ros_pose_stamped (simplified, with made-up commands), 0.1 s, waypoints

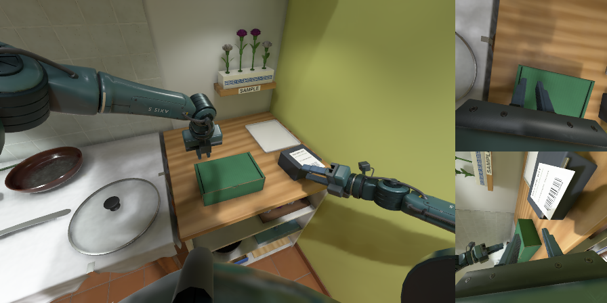R 462 -336 106, 76 53 -37, -6 -51 -86, 44. L 558 10 146, 28 4 -96, 17 -98 1, 20. Base. Head -8 42. Camera 112 -11 549, 74 -10 -66, -14 -99 0
right_pose: {position: {x: 0.4624, y: -0.3361, z: 0.1056}, orientation: {x: -0.795, y: 0.232, z: -0.350, w: 0.438}}
right_gripper: {position: 0.0439}
left_pose: {position: {x: 0.5579, y: 0.0097, z: 0.1456}, orientation: {x: -0.986, y: -0.087, z: -0.145, w: 0.009}}
left_gripper: {position: 0.0198}
base: {forward: 0.0000, left: 0.0000, turn_left: 0.000}
head: {pan: -0.138, tilt: 0.727}

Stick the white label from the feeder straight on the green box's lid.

right_pose: {position: {x: 0.4628, y: -0.3770, z: 0.1021}, orientation: {x: -0.732, y: 0.370, z: -0.347, w: 0.455}}
left_pose: {position: {x: 0.5584, y: 0.0092, z: 0.1449}, orientation: {x: -0.985, y: -0.085, z: -0.147, w: 0.007}}
base: {forward: 0.0002, left: -0.0002, turn_left: 0.000}
head: {pan: -0.150, tilt: 0.728}
